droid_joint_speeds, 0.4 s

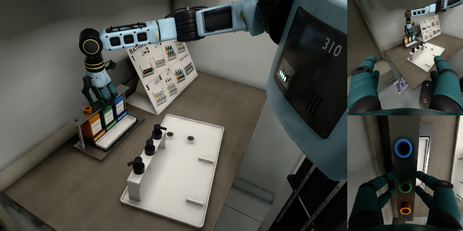R joints 57 45 -61 62 68 -84 -135, 556 -371 1001, -1 0 -100, -84 54 0, 39, tips 19 -27 131, 19 28 131, -19 28 131, -19 -27 131. L joints -28 33 51 130 -63 91 -149, 326 284 1238, 37 -85 -37, -93 -37 -8, 112, tips 19 66 131, 19 -66 131, -19 -66 131, -19 66 131. Torso joints 881. Base. Camera 374 332 1506, -9 -77 -63, -100 7 5

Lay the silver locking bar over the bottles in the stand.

[0.00, 0.00, 0.00, -0.01, 0.00, 0.00, -0.01, 0.56, 0.000, -0.043, 0.007, 0.000, 0.058, 0.013, 0.000, 0.058, 0.011, 0.000, -0.058, 0.012, 0.00, 0.00, 0.00, 0.00, 0.00, 0.00, 0.00, 0.00, 0.000, 0.000, 0.000, 0.000, 0.000, 0.000, 0.000, 0.000, 0.000, 0.000, 0.000, 0.000, 0.000, 0.000, 0.000, 0.000]
